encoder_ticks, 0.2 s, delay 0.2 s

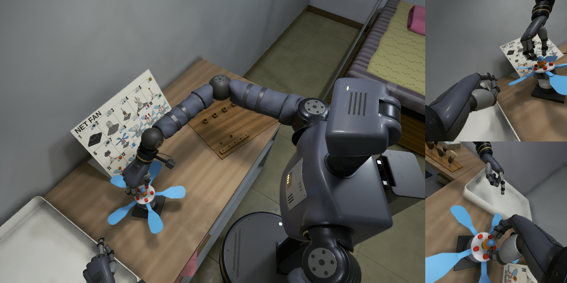R joints 84 26 -93 78 89 -46 -4, 622 -23 178, 0 0 -100, 56 83 0, 30, tips 15 24 125, 23 69 125, 6 69 125, -10 40 66, -21 39 59. L joints 48 41 -46 64 121 -46 -56, 669 213 151, 17 -55 -82, -67 55 -50, 0, tips 33 -78 95, 29 -109 122, 6 -40 64, -10 -37 59, -22 -38 55. Torso joints 724. Base. Camera 358 361 1088, 2 -57 -82, -99 -11 5
3007,2341,985,2937,3058,1521,1999,30,15,24,125,23,69,125,6,69,125,-10,40,66,-21,39,59,2593,2513,1524,2771,3421,1519,1408,0,33,-78,95,29,-109,122,6,-40,64,-10,-37,59,-22,-38,55,724,0,0,2048

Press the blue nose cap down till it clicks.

3000,2340,983,2935,3053,1526,1998,19,15,32,123,23,65,125,6,64,124,-10,40,65,-21,39,59,2593,2513,1524,2771,3421,1519,1408,0,33,-78,95,29,-109,122,5,-40,64,-10,-38,59,-22,-38,55,724,0,0,2048
